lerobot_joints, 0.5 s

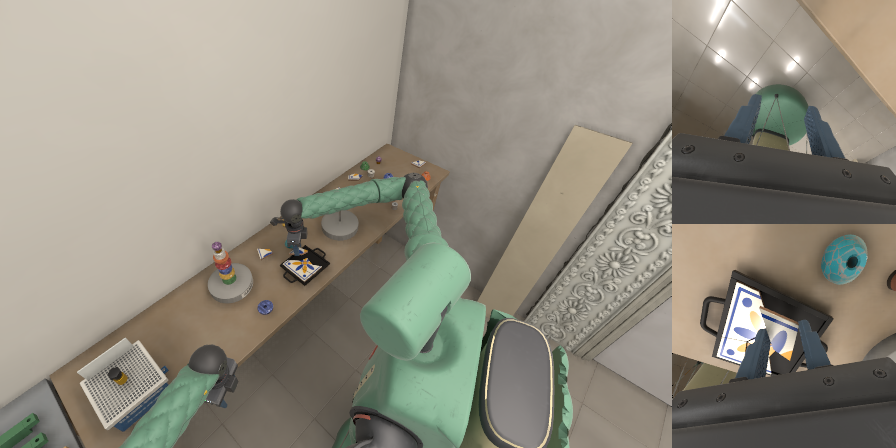R joints 58 73 -60 124 82 -94 28, 607 -403 76, -1 0 -100, 35 -94 0, 35. L joints 107 52 -114 138 -91 75 -87, 519 173 96, 0 0 -100, 18 -98 0, 52. Torso joints 612. Base. Camera 88 360 1139, 29 -64 -71, -91 -41 -1
{"right_j1.pos": 58.0, "right_j2.pos": 72.9, "right_j3.pos": -60.0, "right_j4.pos": 124.0, "right_j5.pos": 81.9, "right_j6.pos": -94.2, "right_j7.pos": 28.1, "right_grip.pos": 32, "left_j1.pos": 107.2, "left_j2.pos": 52.4, "left_j3.pos": -113.9, "left_j4.pos": 137.7, "left_j5.pos": -90.8, "left_j6.pos": 75.3, "left_j7.pos": -86.6, "left_grip.pos": 48, "t1.pos": 612.1, "forward.pos": 0.0, "left.pos": 0.0, "turn_left.pos": 0.0}

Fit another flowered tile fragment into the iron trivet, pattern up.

{"right_j1.pos": 56.8, "right_j2.pos": 72.0, "right_j3.pos": -60.7, "right_j4.pos": 123.4, "right_j5.pos": 80.2, "right_j6.pos": -93.1, "right_j7.pos": 28.3, "right_grip.pos": 27, "left_j1.pos": 107.2, "left_j2.pos": 52.4, "left_j3.pos": -113.8, "left_j4.pos": 137.7, "left_j5.pos": -90.8, "left_j6.pos": 75.3, "left_j7.pos": -86.6, "left_grip.pos": 48, "t1.pos": 612.2, "forward.pos": 0.1, "left.pos": 0.0, "turn_left.pos": 0.1}
